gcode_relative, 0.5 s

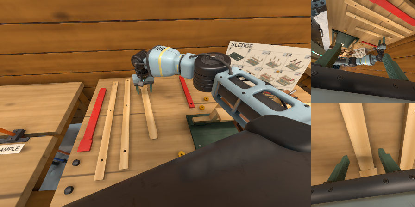R 656 -120 45, 0 0 -100, 14 99 0, 68. L 428 357 372, 0 -71 -71, 100 -1 0, 96. Base. Head -20 52. Camera 194 -26 516, 58 -21 -79, -34 -94 0

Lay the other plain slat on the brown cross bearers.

T1 G91 G1 X-0.6 Y-1.2 Z-28.3
